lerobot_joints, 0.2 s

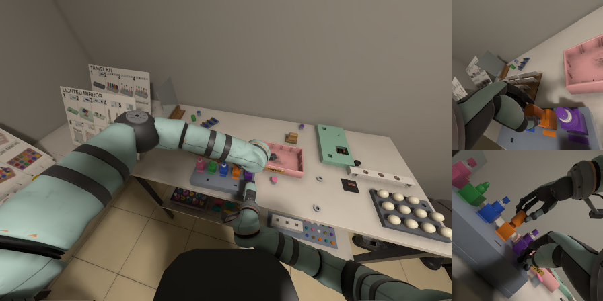R joints 14 21 -61 114 -20 -105 113, 396 -94 53, 56 -15 -82, 79 -21 58, 0, tips 13 46 103, 21 38 102, 4 35 100. L joints 91 14 -94 88 89 -108 162, 467 -46 116, 2 -2 -100, -89 -46 -1, 20, tips 13 -24 105, 20 -56 105, 4 -57 105. Torso joints 291. Base. Head 0 45. Camera 112 0 617, 65 0 -76, 0 -100 0
{"right_j1.pos": 14.0, "right_j2.pos": 21.1, "right_j3.pos": -60.7, "right_j4.pos": 113.7, "right_j5.pos": -20.1, "right_j6.pos": -104.9, "right_j7.pos": 112.6, "right_grip.pos": 0, "right_thumb_x.pos": 12.6, "right_thumb_y.pos": 45.7, "right_thumb_z.pos": 102.6, "right_index_x.pos": 20.9, "right_index_y.pos": 38.0, "right_index_z.pos": 102.3, "right_middle_x.pos": 4.0, "right_middle_y.pos": 35.5, "right_middle_z.pos": 99.8, "left_j1.pos": 91.5, "left_j2.pos": 14.3, "left_j3.pos": -94.0, "left_j4.pos": 87.9, "left_j5.pos": 88.7, "left_j6.pos": -108.5, "left_j7.pos": 161.8, "left_grip.pos": 25, "left_thumb_x.pos": 12.6, "left_thumb_y.pos": -23.7, "left_thumb_z.pos": 104.5, "left_index_x.pos": 20.0, "left_index_y.pos": -55.9, "left_index_z.pos": 105.2, "left_middle_x.pos": 4.1, "left_middle_y.pos": -56.7, "left_middle_z.pos": 105.4, "t1.pos": 291.4, "forward.pos": 0.0, "left.pos": 0.0, "turn_left.pos": 0.0, "pan.pos": 0.1, "tilt.pos": 45.0}

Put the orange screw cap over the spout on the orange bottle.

{"right_j1.pos": 14.1, "right_j2.pos": 21.2, "right_j3.pos": -60.6, "right_j4.pos": 113.4, "right_j5.pos": -20.0, "right_j6.pos": -104.6, "right_j7.pos": 112.8, "right_grip.pos": 0, "right_thumb_x.pos": 10.9, "right_thumb_y.pos": 36.6, "right_thumb_z.pos": 105.6, "right_index_x.pos": 21.2, "right_index_y.pos": 37.9, "right_index_z.pos": 102.2, "right_middle_x.pos": 3.6, "right_middle_y.pos": 41.0, "right_middle_z.pos": 103.5, "left_j1.pos": 91.0, "left_j2.pos": 13.9, "left_j3.pos": -94.2, "left_j4.pos": 87.2, "left_j5.pos": 88.0, "left_j6.pos": -108.0, "left_j7.pos": 161.4, "left_grip.pos": 6, "left_thumb_x.pos": 12.9, "left_thumb_y.pos": -34.7, "left_thumb_z.pos": 101.5, "left_index_x.pos": 19.4, "left_index_y.pos": -51.8, "left_index_z.pos": 104.1, "left_middle_x.pos": 4.3, "left_middle_y.pos": -49.1, "left_middle_z.pos": 102.7, "t1.pos": 291.3, "forward.pos": 0.1, "left.pos": 0.1, "turn_left.pos": 0.0, "pan.pos": 0.1, "tilt.pos": 45.0}
